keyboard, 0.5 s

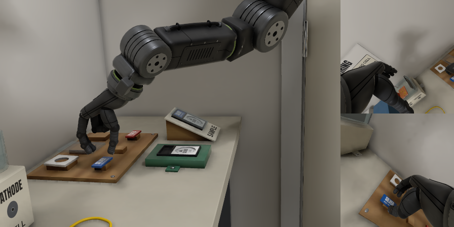R -145 225 677, -2 100 1, -95 -2 32, 29, tips 13 18 104, 20 60 105, 5 60 105, -8 34 56, -18 33 50. L -168 -67 495, 0 100 0, 97 0 -25, 81, tips 13 10 103, 18 -89 104, 3 -90 105, -11 -90 102, -24 -88 86. Camera 1123, -2 24 97, 100 6 0

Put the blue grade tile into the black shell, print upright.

R> f16 s1
